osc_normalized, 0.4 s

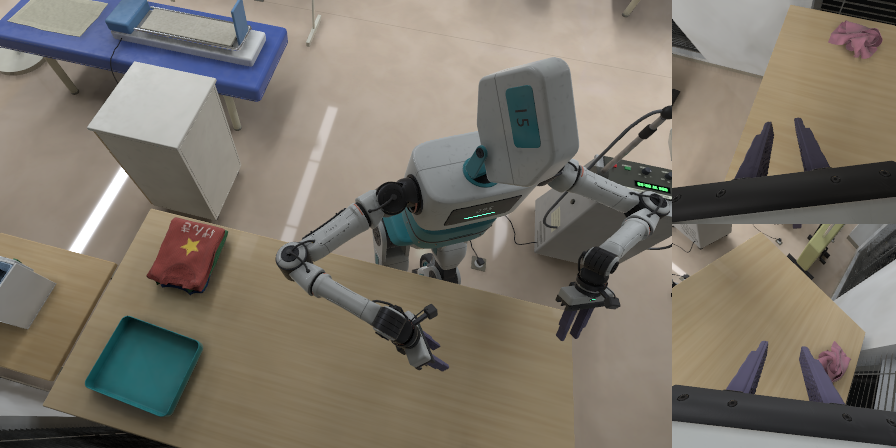R 466 -210 1029, 31 56 -77, 94 -5 34, 51. L 497 187 990, 52 -12 -85, -10 -99 8, 34. Base. Camera 541 -540 2100, -44 13 -89, 25 97 2

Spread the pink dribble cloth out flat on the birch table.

[0.000, 0.000, 0.000, 0.000, 0.000, 0.000, 0.21, 0.000, 0.000, 0.000, 0.000, 0.000, 0.000, 0.46, 0.178, -0.020, -0.342]
